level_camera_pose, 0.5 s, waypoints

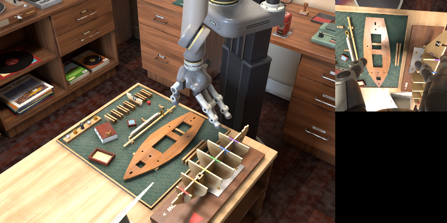R 70 805 968, 1 100 -2, 76 -2 -64, 132, tips 0 -79 176, 30 124 158, 0 77 178, -30 123 158. Base. Camera 1806, -2 64 76, 100 2 0
R517701492501600498576498436132t500500500i500500500m500500500r500500500 B500500500

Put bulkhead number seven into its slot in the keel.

R486710523501600499576498435133r500501498
